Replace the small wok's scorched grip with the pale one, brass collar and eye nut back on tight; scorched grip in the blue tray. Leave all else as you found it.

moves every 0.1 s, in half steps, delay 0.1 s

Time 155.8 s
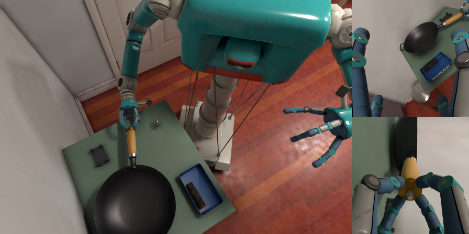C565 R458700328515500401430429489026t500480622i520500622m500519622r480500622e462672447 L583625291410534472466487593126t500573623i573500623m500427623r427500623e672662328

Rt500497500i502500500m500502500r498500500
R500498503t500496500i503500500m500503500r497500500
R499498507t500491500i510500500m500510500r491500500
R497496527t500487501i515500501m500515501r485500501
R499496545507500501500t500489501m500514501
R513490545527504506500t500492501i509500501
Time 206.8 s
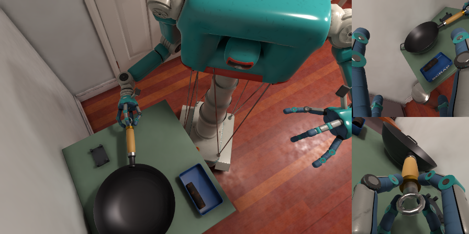C565 R456700332515500401402491485032t500477623i523500623m500522623r478500623e502687433 L583625291410534472466487593126t500573623i573500623m500427623r427500623e672662328

R500498500482500612500
R500500500484500614500
R500498500484500614500
R499496501483500605500
R501496501489500567500
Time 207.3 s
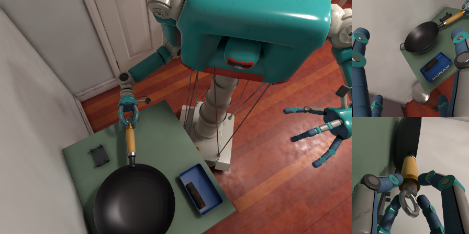C565 R456700332515500401449414493032t500477623i523500623m500522623r478500623e504688429 L583625291410534472466487593126t500573623i573500623m500427623r427500623e672662328

R501498501495500526500
hold
R499498501500500500500
hold
hold
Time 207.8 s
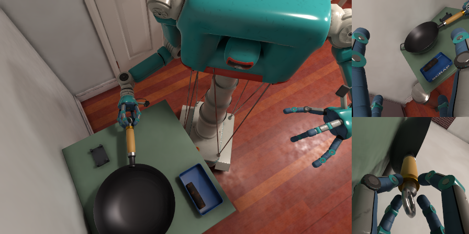C565 R456700332515499401468405496032t500477623i523500623m500522623r478500623e505688429 L583625291410534472466487593126t500573623i573500623m500427623r427500623e672662328

hold
R499500501
hold
hold
hold
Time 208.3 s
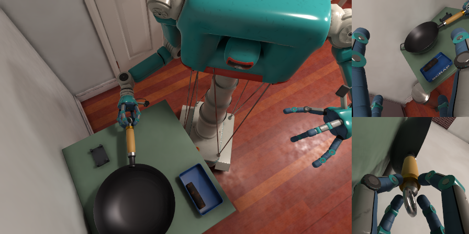C565 R456700332515499401468405496032t500477623i523500623m500522623r478500623e505688429 L583625291410534472466487593126t500573623i573500623m500427623r427500623e672662328

hold
hold
R500498500501500496500t500502500i498500500m500499500r501500500
R500498500501500493500t500510500i489500500m500491500r509500500
R500498500502500486500t500512500i488500500m500489500r511500500
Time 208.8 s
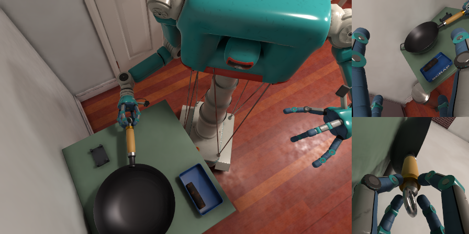C565 R456700332515500401466406495031t500478623i522500623m500522623r478500623e505688429 L583625291410534472466487593126t500573623i573500623m500427623r427500623e672662328

R500498500503500473500t500507500i493500500m500491500r509500500
R500496500508500442500t500508496i488500494m500489495r511500495
R500496500513500413500t500515490i478500485m500480487r519500487
R500496500515500399500t500518487i474500481m500476483r524500483
R501498501517500395500t500515490i478500486m500480487r520500487
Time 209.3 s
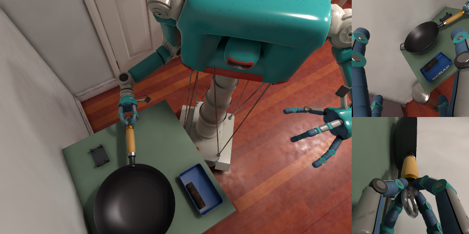C565 R456700332515499401425435489013t500487623i513500623m500513622r487500622e504688430 L583625291410534472466487593126t500573623i573500623m500427623r427500623e672662328

R500498503515500393500t500520487i473500480m500475482r526500482
R500498503515500393500t500524483i468500473m500469475r531500475
R500498503517500395500t500522485i470500476m500471477r529500477
R500498503517500395500t500524483i467500473m500468474r532500474e490496513
R500498503515500393500t500525481i466500470m500467472r533500472
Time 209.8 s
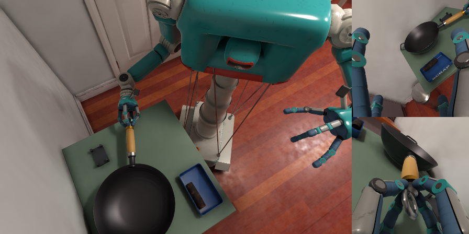C565 R456700332515499401408536486012t500487622i513500622m500513622r487500621e500687434 L583625291410534472466487593126t500573623i573500623m500427623r427500623e672662328

R500498503514500401500
R500498503511500436500
hold
hold
hold
